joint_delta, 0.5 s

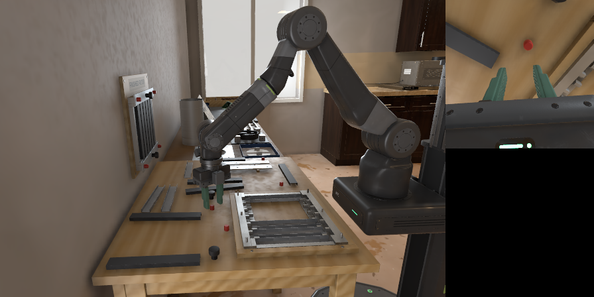R joints -9 52 79 0 49 64, 611 19 46, 0 0 -100, -83 -56 0, 40. Torso joints 459. Base. Camera 591 824 464, -2 -96 -29, -100 3 -3

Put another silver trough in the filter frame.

R567630220500645694500 B500500500
